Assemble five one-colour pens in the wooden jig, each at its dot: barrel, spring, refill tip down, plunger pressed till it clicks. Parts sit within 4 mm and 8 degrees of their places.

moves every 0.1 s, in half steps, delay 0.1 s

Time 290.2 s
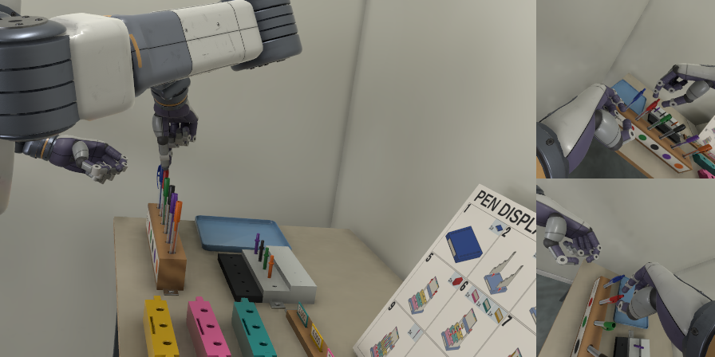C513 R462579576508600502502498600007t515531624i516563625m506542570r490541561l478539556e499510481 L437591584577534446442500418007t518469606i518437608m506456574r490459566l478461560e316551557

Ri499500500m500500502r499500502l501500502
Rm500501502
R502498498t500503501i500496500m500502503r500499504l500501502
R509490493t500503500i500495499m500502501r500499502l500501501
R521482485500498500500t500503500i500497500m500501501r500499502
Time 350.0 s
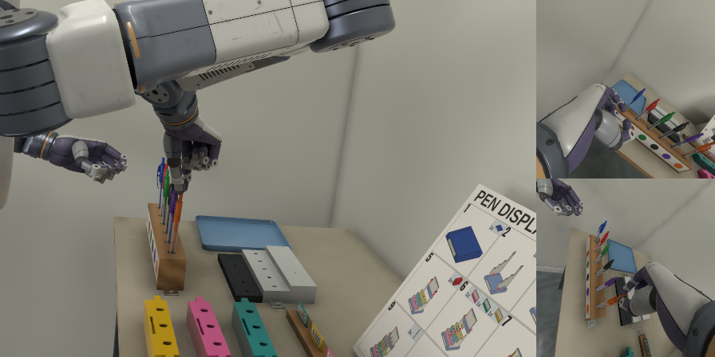C513 R475577528505600506532493594000t514538624i516555625m507545566r490542558l478541553e521499448 L437591583577534446442500418007t518469606i518437608m506456574r490459566l478461560e316551557

Rt502504499
hold
hold
R502502502500500500500
hold
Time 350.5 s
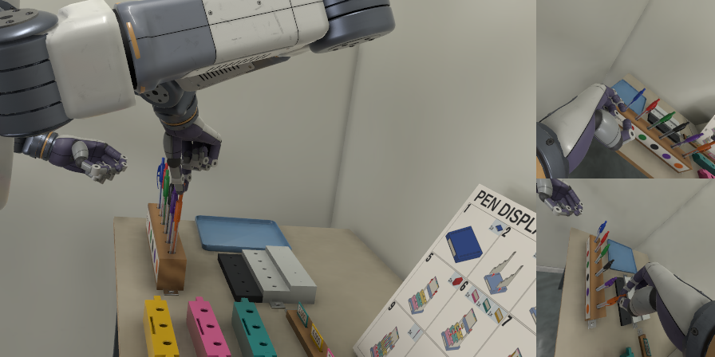C513 R475577528505600506532493594000t514539623i516555625m507545566r490542558l478541553e521500448 L437591583577534446442500418007t518469606i518437608m506456574r490459566l478461560e316551557

hold
hold
hold
R500500500
hold
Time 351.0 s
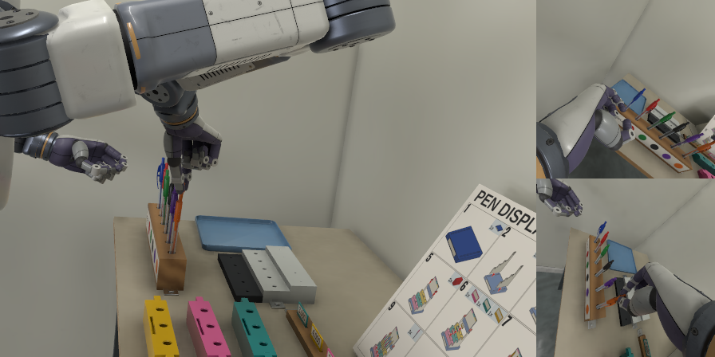C513 R475577528505600506532492594000t515538624i516555625m507545566r490542558l478541553e521500448 L437591583577534446442500418007t518469606i518437608m506456574r490459566l478461560e316551557

hold
hold
Rt501503499i500496499
Rt500501500i500498500
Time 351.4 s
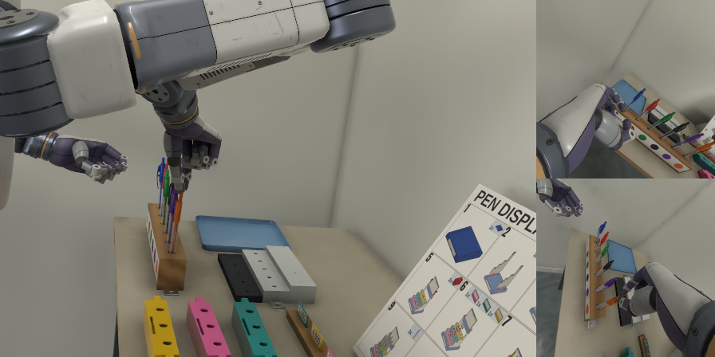C513 R475577528505600506532493594000t515538624i516555625m507545566r490542558l478541553e521499448 L437591584577534446442500418007t518469606i518437608m506456574r490459566l478461560e316551557

Rt500499500i500501500
Rt500497500i500503500
Rt500495500i499505500
Rt500493500i499508500m500500502r500500502l500500502
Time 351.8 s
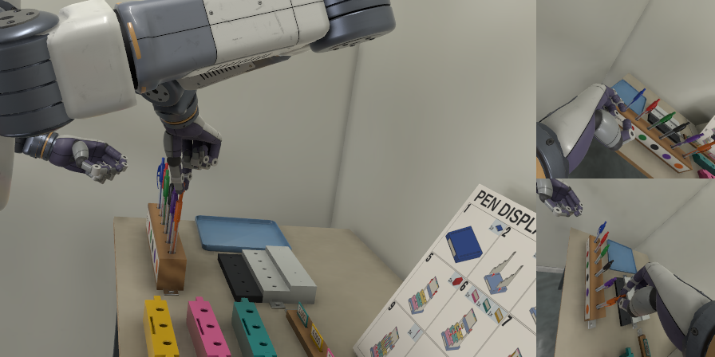C513 R475577528505600506532493594000t515536624i516557625m507545566r490542558l478541553e521499448 L437591584577534446442500418007t518469606i518437608m506456574r490459566l478461560e316551557

Ri499506500r500500504
Rm500498505r500499503l501498504
Rr500500502l500499503
Rm499500505r500500502
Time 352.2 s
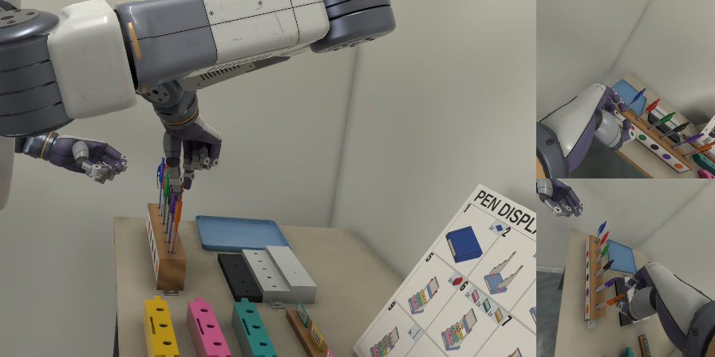C513 R475577528505600506532493594009t515530624i515564625m507543569r490541562l478540556e521499448 L437591584577534446442500418007t518469606i518437608m506456574r490459566l478461560e316551557

Rm499500502r500500502l500500502
Rt500500501m500500502r500500502
Rm500500502r500500502
Rr500500502
Rl501499501
R498496498r500499501
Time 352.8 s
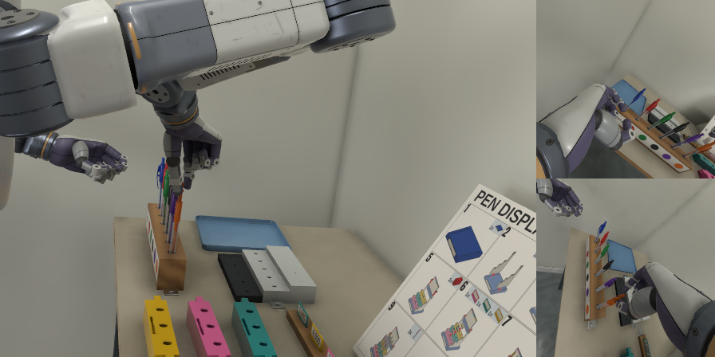C513 R475577528505600506532493594009t515530625i515564625m506543574r490541565l478540559e521499448 L437591584577534446442500418007t518469606i518437608m506456574r490459566l478461560e316551557

hold
R498496498
hold
hold
hold
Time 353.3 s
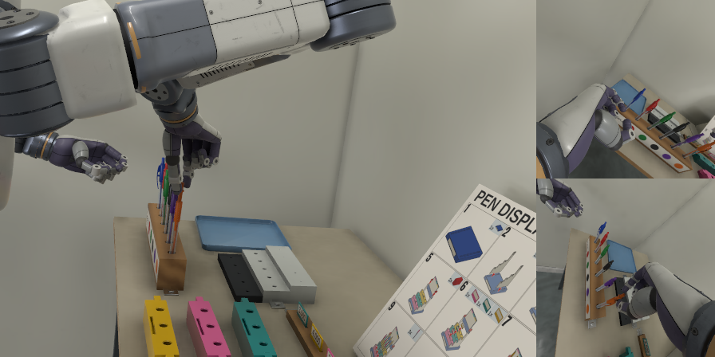C513 R475576528505600506532493594009t515530625i515564625m506543574r490540566l479539559e521499447 L437591584577534446442500418007t518469606i518437608m506456574r490459566l478461560e316551557

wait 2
R502500500
R502500502
R499500504
R497500504
hold
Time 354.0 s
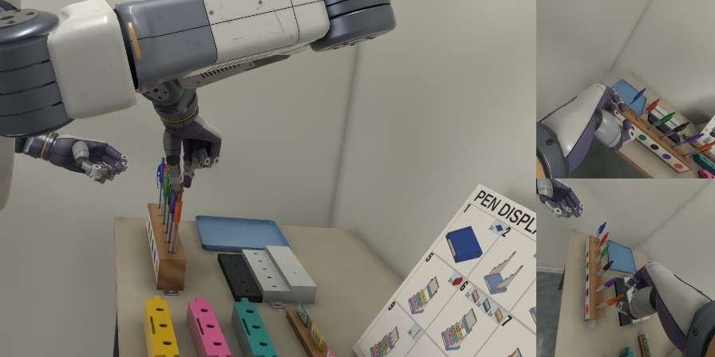C513 R475576528505600506532493594009t515530625i515564625m506543574r490540566l479539559e521499448 L437591584577534446442500418007t518469606i518437608m506456574r490459566l478461560e316551557

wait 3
Rt500506500i500495500
hold
Rt500506500i500495500
Rt500502500i500498500
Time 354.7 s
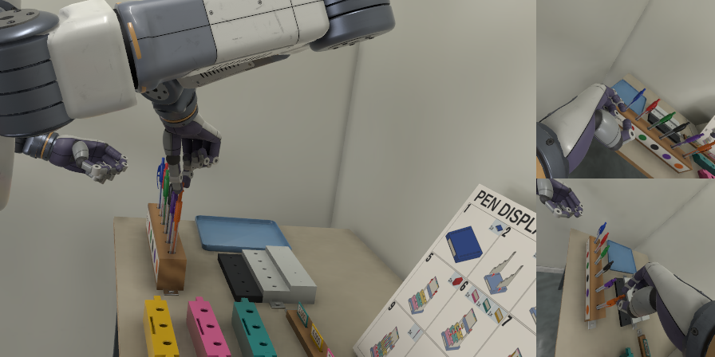C513 R475576528505600506532493594003t515534625i515561626m506543574r490540566l479539559e521499448 L437591584577534446442500418007t518469606i518437608m506456574r490459566l478461560e316551557

Rt501506498i501494498m500500499r500500499l500500499
Rt500502500i500497500m500501500r500500501l501500500
Rt500504499i500496499m500500499r500501500
Rt501506498i501495498m500500497r500500497l500501498
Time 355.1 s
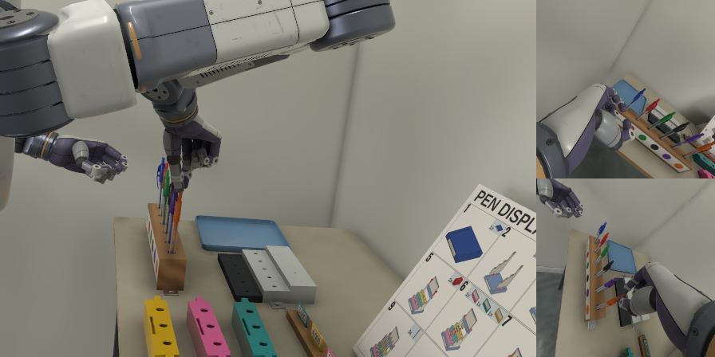C513 R475576528505600506532493594000t515538624i516557625m506543574r490540565l479539559e521499448 L437591584577534446442500418007t518469606i518437608m506456574r490459566l478461560e316551557

Ri501495498r500500497l500500497
Rt501507498i501495498m500500497r500500497
Rm500500497r500500497l501500498
Rt500506499m500500497l501501498
